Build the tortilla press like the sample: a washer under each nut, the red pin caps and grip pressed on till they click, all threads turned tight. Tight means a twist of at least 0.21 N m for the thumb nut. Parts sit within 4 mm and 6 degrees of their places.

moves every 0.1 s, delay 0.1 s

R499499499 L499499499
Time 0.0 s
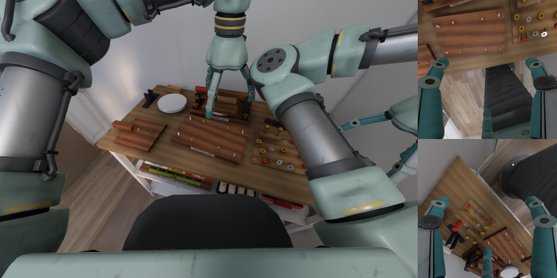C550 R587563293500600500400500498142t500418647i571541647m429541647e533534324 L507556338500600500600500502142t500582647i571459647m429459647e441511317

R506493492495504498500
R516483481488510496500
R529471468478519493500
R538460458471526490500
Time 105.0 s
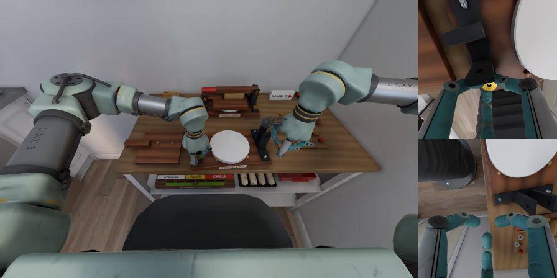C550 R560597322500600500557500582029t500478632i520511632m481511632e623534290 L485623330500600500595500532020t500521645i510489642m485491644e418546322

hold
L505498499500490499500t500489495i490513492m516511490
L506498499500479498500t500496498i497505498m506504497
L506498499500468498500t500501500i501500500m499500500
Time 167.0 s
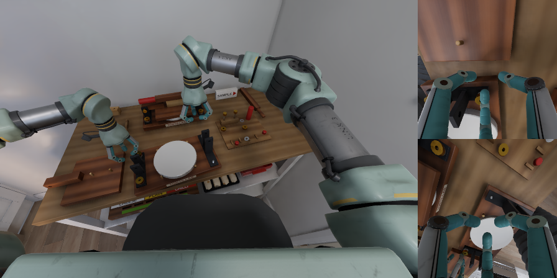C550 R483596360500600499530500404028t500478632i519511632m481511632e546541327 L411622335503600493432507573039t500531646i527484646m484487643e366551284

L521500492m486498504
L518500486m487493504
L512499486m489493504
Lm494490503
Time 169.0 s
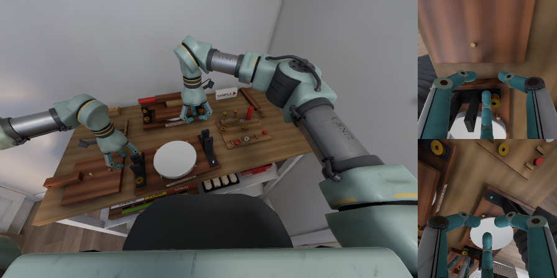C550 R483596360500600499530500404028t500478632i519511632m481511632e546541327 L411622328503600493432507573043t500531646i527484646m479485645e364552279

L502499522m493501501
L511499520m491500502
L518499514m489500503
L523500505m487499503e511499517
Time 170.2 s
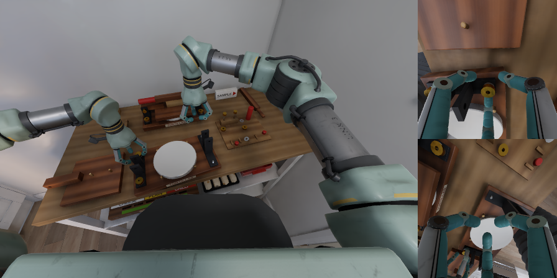C550 R483596360499600499530500404028t500478632i519511632m481511632e546541327 L417622332502600493432507573050t500531646i527484646m467484648e368552286

Lm508501498
L501498494m509501498
L501498488
L498499484500499500500m510502498
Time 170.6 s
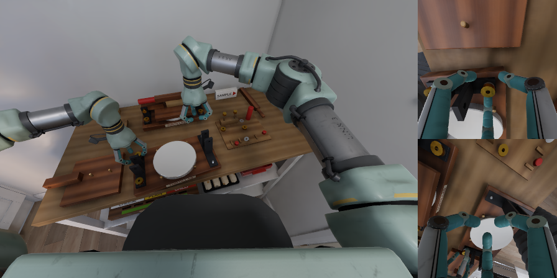C551 R483596360499600499530500404028t500478632i519511632m481511632e546541327 L418622331502600493432507573049t500531646i527484646m469484647e367552286

L493499481m511502498
L486499484m510503498
L481499490m509504498
L480498499m501502500
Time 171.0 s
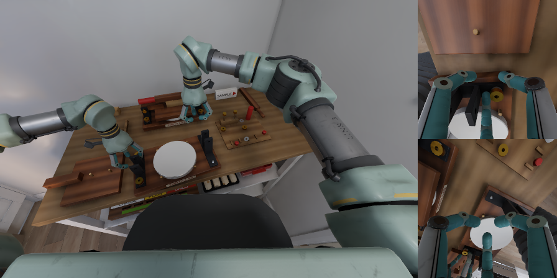C550 R483596360499600499530500404028t500478632i519511632m481511632e546541327 L415622327503600493431507572044t500531646i527484646m478484645e365552282

L482498508m495500501
L488498515
L494498520m494499501
L502499522501500501500
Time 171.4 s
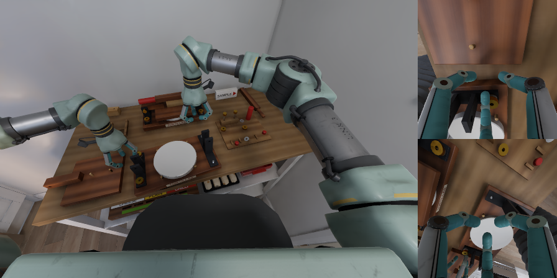C550 R483596360499600499530500404028t500478632i519511632m481511632e546541327 L410622329503600493431507572044t500531646i527484646m479482645e363552280

L511499521m491500502
L518500515m489500503
L523500506m486499504
L523500496m484496504
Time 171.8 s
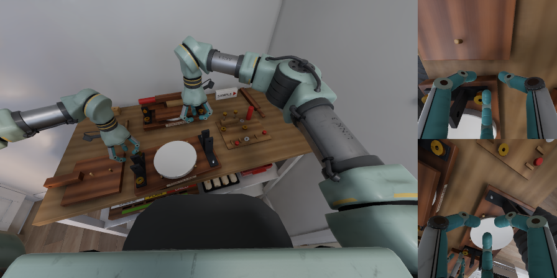C550 R483596360500600499530500404028t500478632i519511632m481511632e546541327 L412622335502600494431506572041t500531646i527484646m480489644e367551284

L520500488m486493504
L515499486m490494502
L509499488
Lm504498499
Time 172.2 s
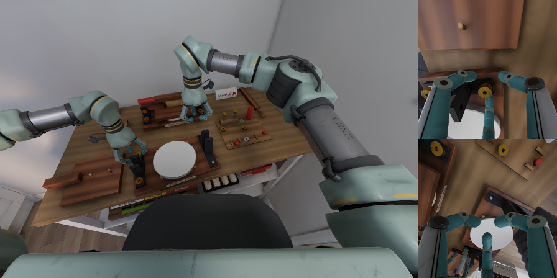C551 R483596360499600499529500404028t500478632i519511632m481511632e546541327 L417622332502600494431506572052t500531646i527484646m464484648e367552286

Lm508500498
Lm509501498
Lm507502499
Lm507502499
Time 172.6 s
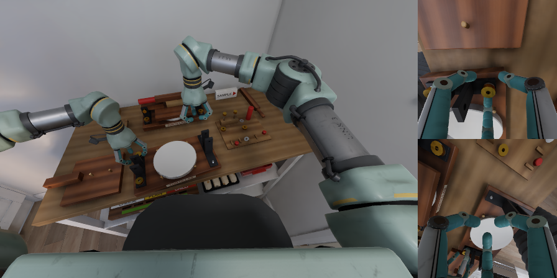C551 R483596360499600499530500404028t500478632i519511632m481511632e546541327 L418623332502600494431506572050t500531646i527484646m468483647e367552286

L501498495m508502499
L500498490m508503498
L497498485500501499500
L492498483m508503498
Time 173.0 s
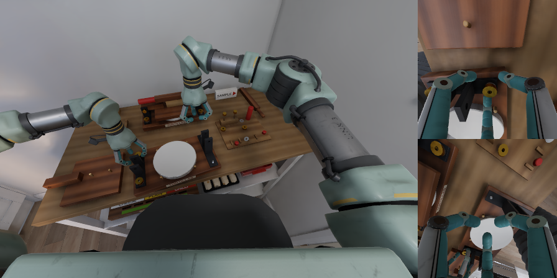C551 R483596360499600499530500404028t500478632i519511632m481511632e546541327 L418623330502600494431506572049t500531646i527484646m470483647e367552285

L486498485m509503498
L481498490m509504498
L479499499m507505498
L482499508m500502500
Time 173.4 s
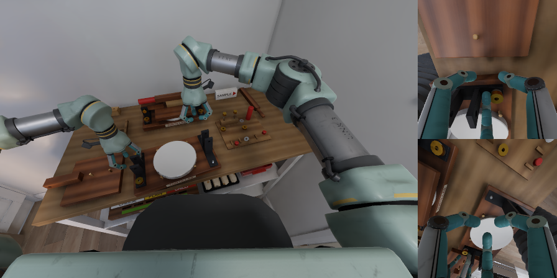C550 R483596360499600499530500404028t500478632i519511632m481511632e546541327 L413622327503600494432507573044t500531646i527484646m478485646e364552281

L487499515m497500501
L495499520m495500501
L503499521m493501501
L511499520m491500502
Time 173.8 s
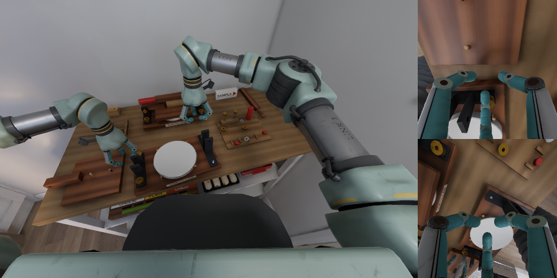C550 R483596360499600500530500404028t500478632i519511632m481511632e546541327 L409622331503600493432507573042t500531646i527484646m482484645e364552280

L518499514m488499503
L522500506m485498504
L523500496m484497504
L520500487m485493504e504500506
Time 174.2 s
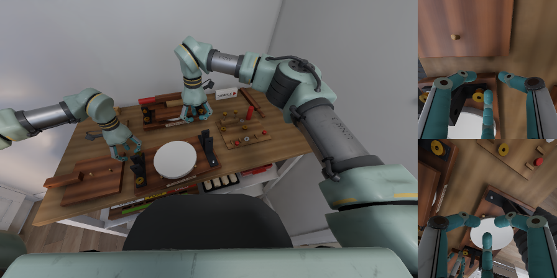C551 R483596360500600499530500404028t500478632i519511632m481511632e546541327 L414622335503600494432507573043t500531646i527484646m476490645e367552285

L514498485m491494502e502497503
L508498488m495496501e501499501
Lm505499499e501499502
Lm508500499
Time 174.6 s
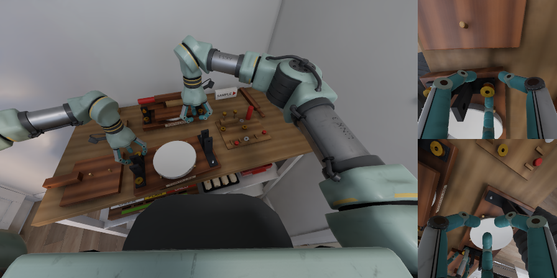C550 R483596360499600499530500404028t500478632i519511632m481511632e546541327 L417622332503600494432507573052t500531646i527484646m464484648e367552286

hold
Lm507501499
Lm507502499
L503498499501501501500t500496500i496502500m502500499
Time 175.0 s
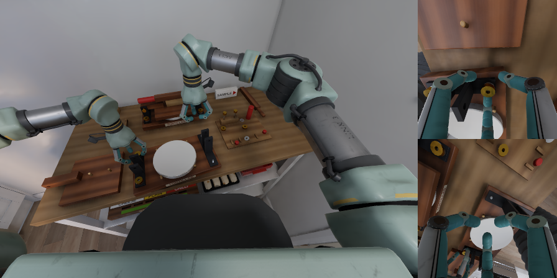C551 R483595360499600499530499404028t500478632i519511632m481511632e546540327 L418621332503600493432507573049t500531646i527484646m469483647e367550285

L506498500502503501500
L510498500504505502500i496502500
L512498501505507502500t500501500i499500500m503501499
L512498501505506502500t500495498i493504497m510506497
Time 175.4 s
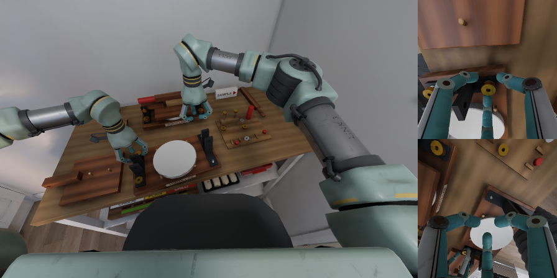C550 R483595360499600499530500404028t500478632i519511632m481511632e546540327 L419621332502600496434504575043t500528646i523486646m471483647e368550286

Lt500498500i499501500m503502500
L505499500502502501500t500498501m503502501
Lm502501502
L501499499t500496499i494504498m507504498
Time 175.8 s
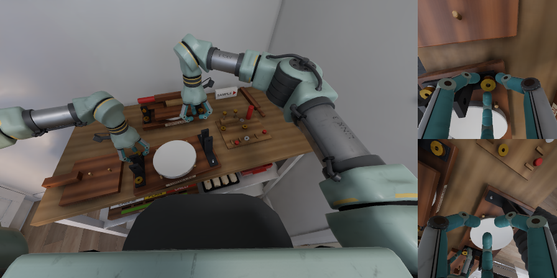C551 R483595360499600499530500404028t500478632i519511632m481511632e546540327 L421621333500600499437501578037t500526646i521488646m475486646e369550288

Lt500497500i498501500m502502500
Lt500496500i497502501m504503500
Lt500497501i498501501
Lt500496501m504502501
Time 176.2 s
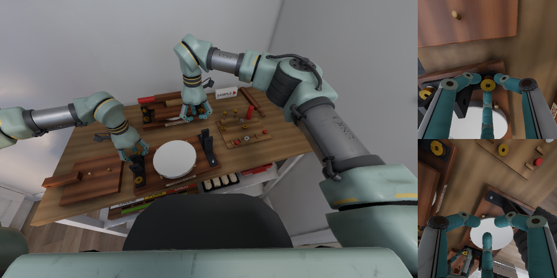C550 R483595360499600499529500404028t500478632i519511632m481511632e546540327 L421621333500600499437500578029t500522646i519489646m480489646e369550288

Lt500495500i496502500m504502500
Lt500500499m505502500
Lt500492496i491505496m510505495
Lt500484492i482511489m519511488
Lt500477488i475515482m526515481
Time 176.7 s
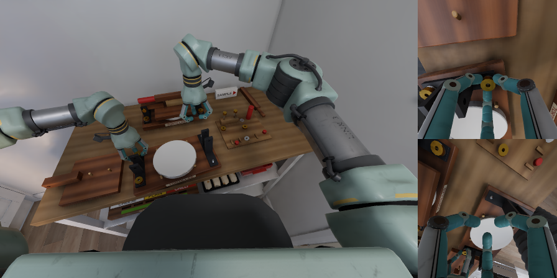C550 R483595360499600499530500404028t500478632i519511632m481511632e546540327 L421621333500600499437500578022t500520646i516491646m483490647e369550288

Lt500479489i475513483m525515483
Li476513484
hold
Li476512484
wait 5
L501497498
hold
hold
L502497498500508500500
L502496498500515500500
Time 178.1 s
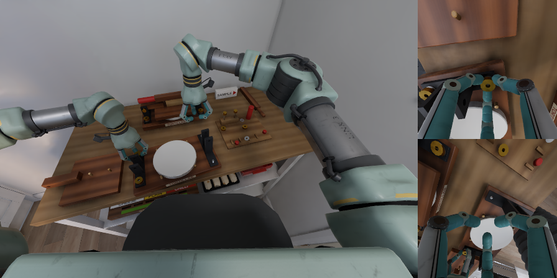C551 R483595360499600499530500404028t500478632i519511632m481511632e546540327 L421621332500600499437500578020t500518646i515492645m484491646e369550287

L502496498500521500500
L502496498500523500500
L502497498500524500500
L503497498500524500500
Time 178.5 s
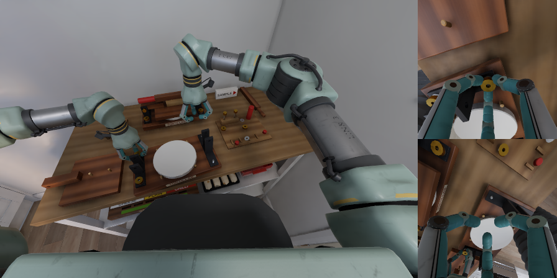C551 R483595360500600499530500404028t500478632i519511632m481511632e546540326 L421621332500600499454500589020t500519646i513491645m482492646e369549287

L503497498500524500500i479514485
L503497498500524500500
L503496498500525500500
L503496498500524500500m528512483
